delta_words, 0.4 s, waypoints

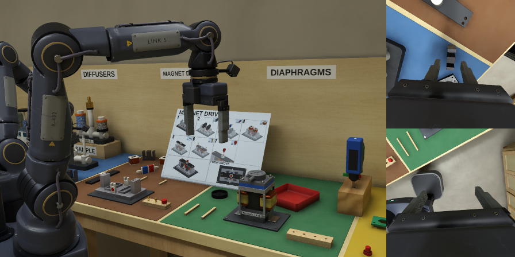R 22 189 869, 0 100 0, 62 0 -78, 110. L -528 422 1479, 0 100 -1, -11 -1 -99, 46. Base. Camera 499, -1 20 98, 100 4 0

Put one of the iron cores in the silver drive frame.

R right 0 L down 39 near 2 ccw 1 close 12 B500500500
